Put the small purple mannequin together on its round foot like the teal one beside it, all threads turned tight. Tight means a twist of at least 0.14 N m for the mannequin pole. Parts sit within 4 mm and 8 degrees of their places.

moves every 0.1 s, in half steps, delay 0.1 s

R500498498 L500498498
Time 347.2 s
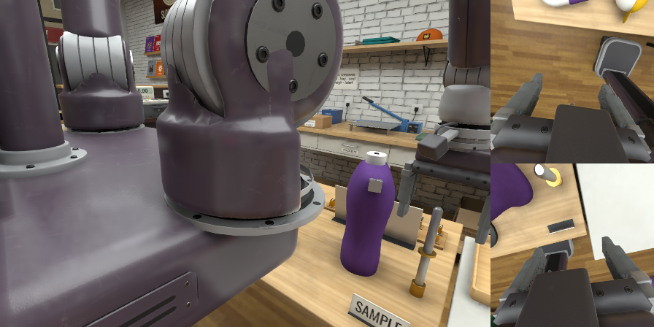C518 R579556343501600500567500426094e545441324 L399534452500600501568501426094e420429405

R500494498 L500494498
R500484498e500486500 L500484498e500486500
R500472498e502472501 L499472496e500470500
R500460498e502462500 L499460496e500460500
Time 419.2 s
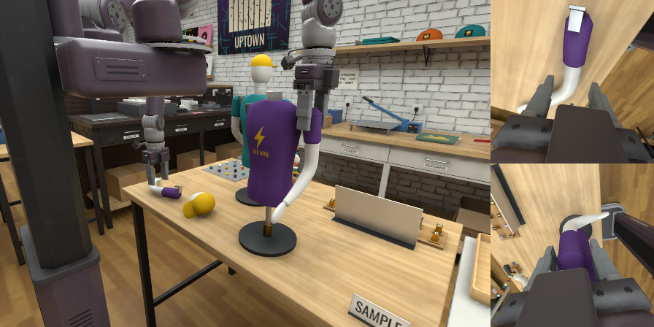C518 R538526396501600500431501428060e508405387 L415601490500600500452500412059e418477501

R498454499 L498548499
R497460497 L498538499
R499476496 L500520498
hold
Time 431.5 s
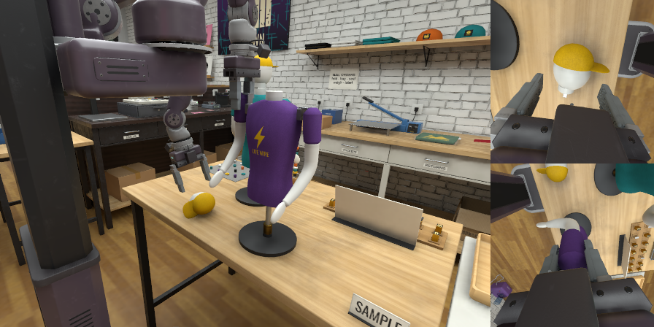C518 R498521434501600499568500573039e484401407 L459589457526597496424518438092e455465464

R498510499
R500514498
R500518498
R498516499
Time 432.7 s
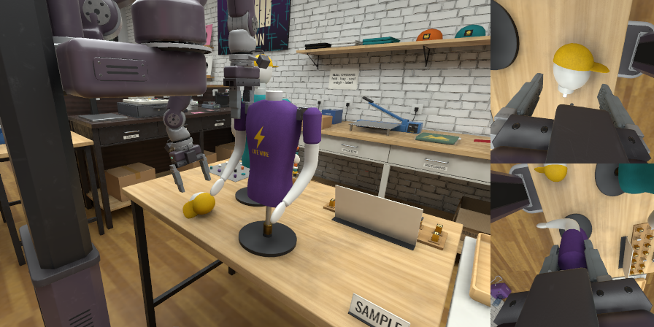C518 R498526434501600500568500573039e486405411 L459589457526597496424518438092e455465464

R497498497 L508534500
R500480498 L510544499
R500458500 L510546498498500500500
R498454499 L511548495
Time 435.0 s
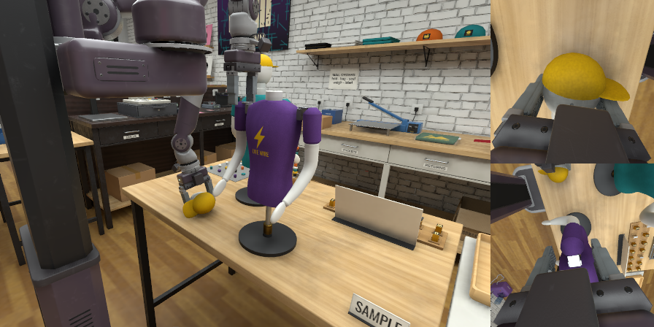C518 R498517434500600500568500573060e483399405 L464605457525597496424518438081e457479462

L511412510506486499500
L516402512504480499500
L520400513499478496500
L526400512489476488500
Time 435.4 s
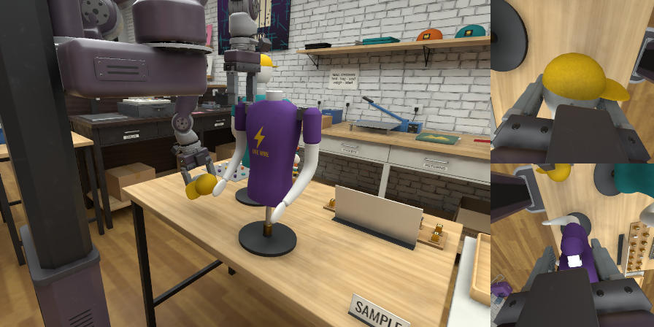C518 R498517434500600500568500573060e483399405 L467586459527596502431520430081e457459460

R497496503500502500506 L530400513478476479500
R489490515500512500500 L532406510469480469500
R481484532501526498508 L531414507463484460500
R473480546500546498500 L530422503459488455500
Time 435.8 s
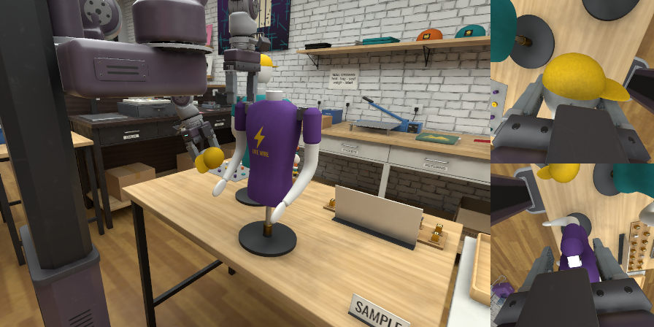C518 R496516436500600500573500569074e481398405 L473565462544589491447518417081e450443471

R467476556500560500508 L527426501458490451500
R466476560500568500500 L528430503460492448500
R467478562500570500505 L523436502462494448500
R465484563500572500500 L521438503463496445500
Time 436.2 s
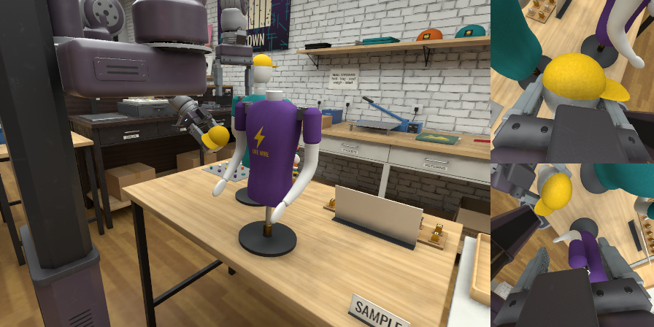C518 R490511449501600499596500529087e477399410 L479549463573562472458509410081e441446486

R464488561502570500500 L519438503465496445500
R467498556502564501500 L517442504467496444500
R471510549502554501500 L513446503472496447500
R481520532500538500500 L511454503479496458500
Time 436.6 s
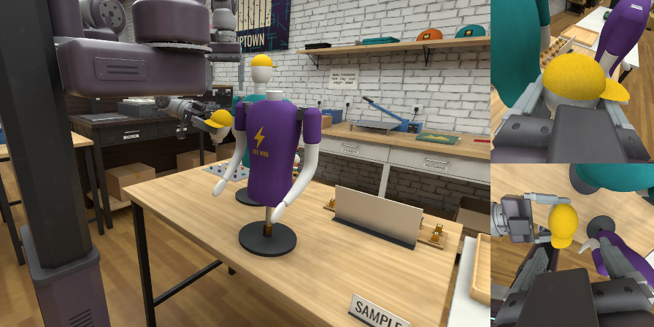C518 R482509462500600500598500479087e474402417 L483537464591521464462502407081e435459493

R489524515500524500500 L507464502484498471500
R497516503502512501500 L503480497492498484500
L501492496
hold
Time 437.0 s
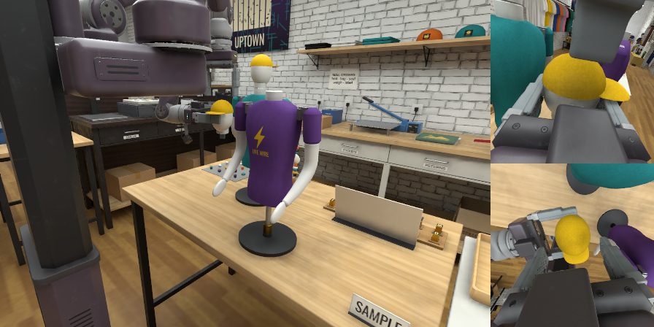C518 R480513466500600500593500464087e474405421 L485531465593500464464500407081e435463494

hold
hold
hold
hold
L501498498
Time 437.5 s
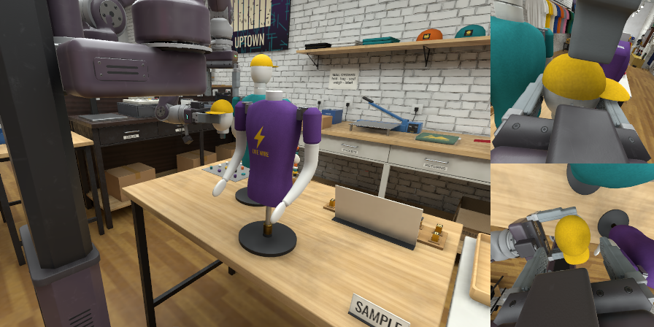C518 R480513466500600500593500464087e474405421 L485531465593500464464500407081e435463494

hold
hold
hold
R503518497502500501500
R503540497505500503500
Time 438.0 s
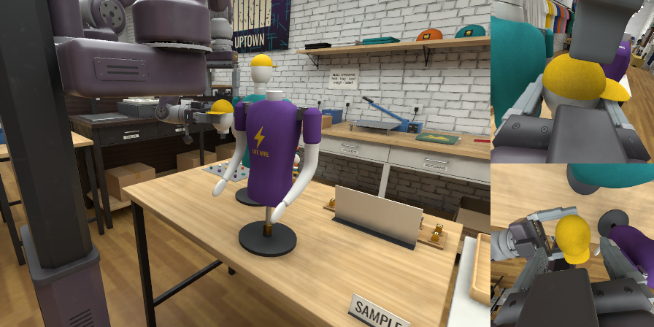C518 R480514466500600500593500464087e475405421 L485531465593500464464500407081e435463494

R501554496
R500556498
R499550496
R500538498 L499498496
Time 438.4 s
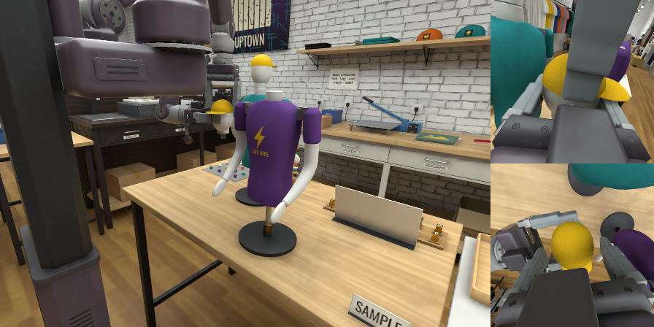C518 R481526466498600502593502464087e476412427 L485531465593500464464500407081e435463494

R499520496
R499506496
hold
R499498496502500500460
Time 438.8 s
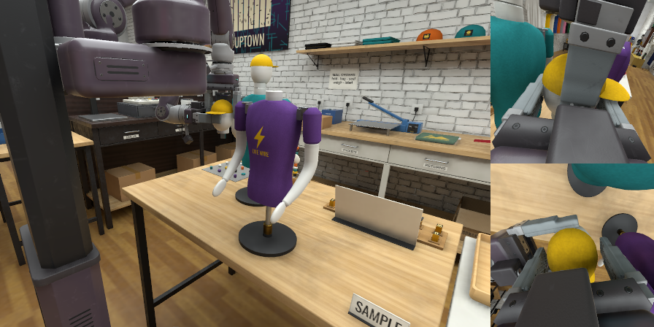C518 R481530466498600502593502464087e476414429 L485531464593500464464500407081e436463494

R500498498502500500460
R500498498500500500460
R500498498500500500490
R500498498500500500490 L500498498500500500513
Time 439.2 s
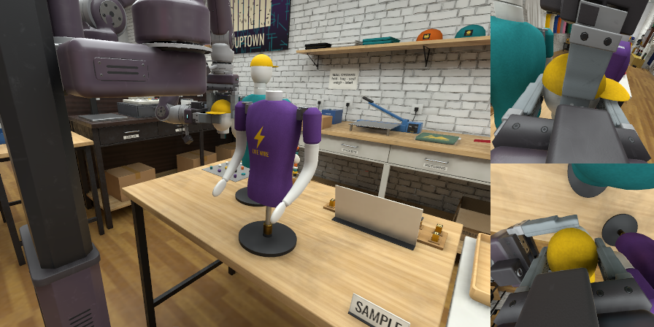C518 R481530466499600502593502464072e476414428 L485531465593500464464500407081e435463494

R500498498500500500490
hold
hold
L499500496
hold
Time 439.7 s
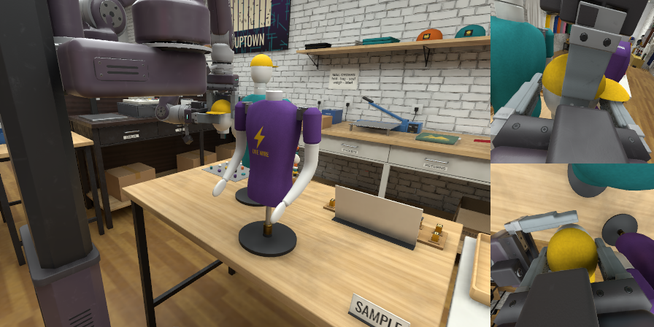C518 R481530466499600502593502464072e476414429 L485531465593500464464500407094e435463494

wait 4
R499496496 L499498496
hold
hold
hold
R516484490 L475498500502500501500
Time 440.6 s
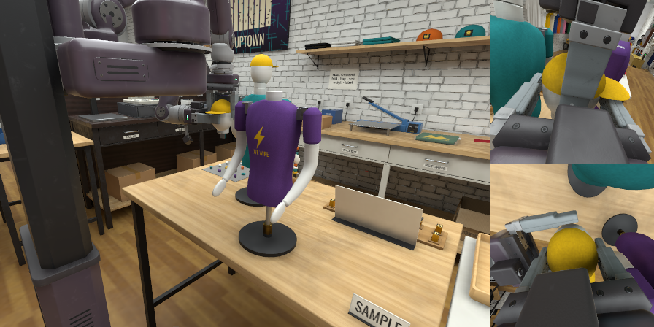C518 R481530466499600502593502464072e476414428 L485531464593500464464500407094e435463494

R532468481 L451498502503500503500
R538446472500504500500 L435498496
R537426459500508500500 L429498489500502500500
R540414448500512498500 L439498487500502498500
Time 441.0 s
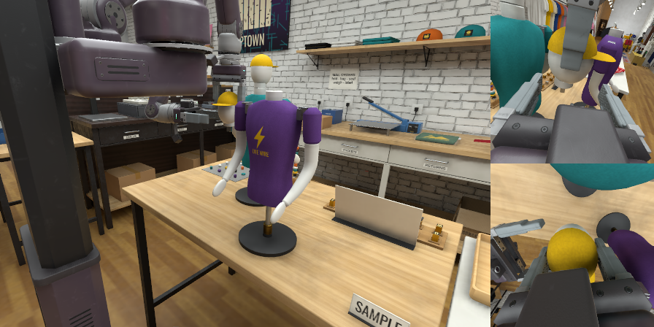C518 R489519461498600503592503462072e479406420 L472531465593502464464501407094e422463499

R546408439498516499500 L453496485497500497500
R553410433496518499500 L474496488
R556416430496520499500
R557420425498520499500
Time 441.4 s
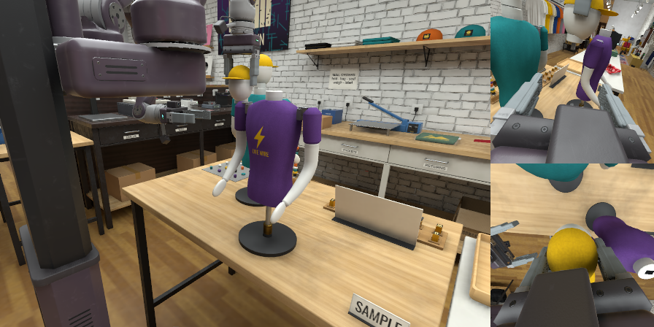C518 R499500447499600502586502450072e480394401 L465531463594500465465500406094e414465501

R556426420498520499500 L501500498
R554434412495522497500
R551444410495520497500
R545460410496518499500
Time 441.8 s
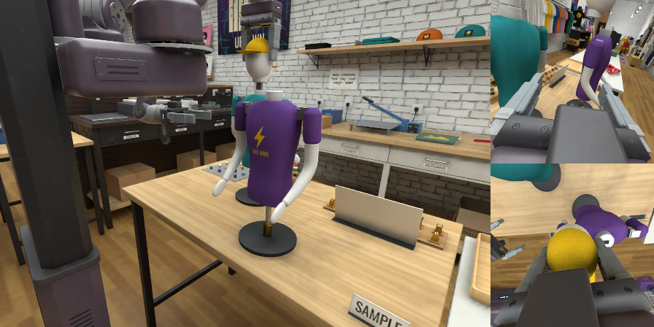C518 R511486429500600502578501437072e476388385 L465531463593500464464500407094e414465501

R534480415496514499500
R520496433498508499500
R509506454
R502508475
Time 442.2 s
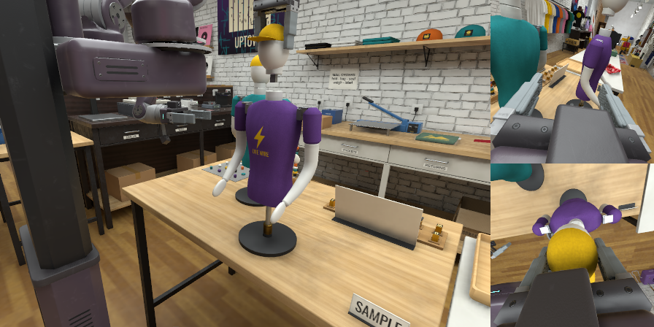C518 R516485415501600501574500432072e473387379 L465531463593500464464500407094e414465501

R499506490
R500504498
hold
R500500498
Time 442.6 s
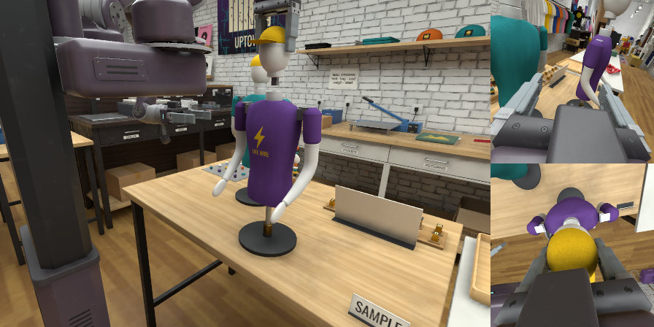C518 R517486414501600500574500432072e474387379 L465531463593500464464500407094e414465501

hold
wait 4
R498500499 L498500500
hold
hold
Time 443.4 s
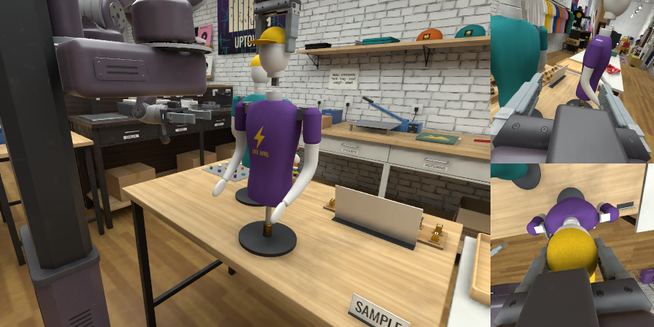C518 R516486414501600500574500432072e474388379 L465531463593500464464500407094e414465501

hold
R501502498502500501500
R501506496505500503500
R501508496504500501500
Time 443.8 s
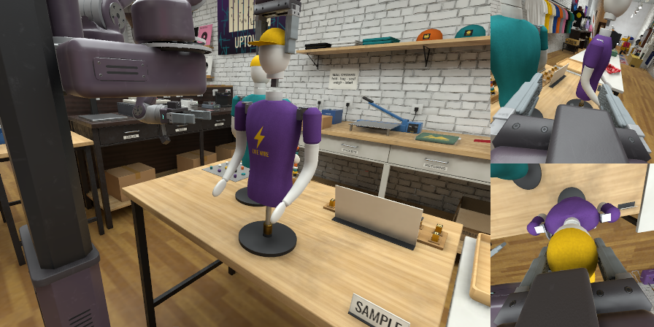C518 R517487414499600502573502432072e474388379 L465531463593500464464500407094e414465501

R500506498e507496502
R498504499
R498506499
R500510498
